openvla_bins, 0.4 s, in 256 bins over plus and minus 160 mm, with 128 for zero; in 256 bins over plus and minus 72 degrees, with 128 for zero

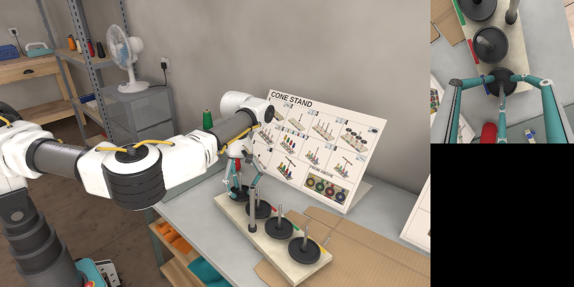R 80 152 890, 7 87 49, -97 -6 24, 43, tips 0 -28 200, 24 14 199, -24 14 199. Base. Camera 630, -6 -86 -50

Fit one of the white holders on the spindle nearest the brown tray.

125 84 102 128 128 128 30 128 130 127 125 127 128 131 127 128 128 128 128
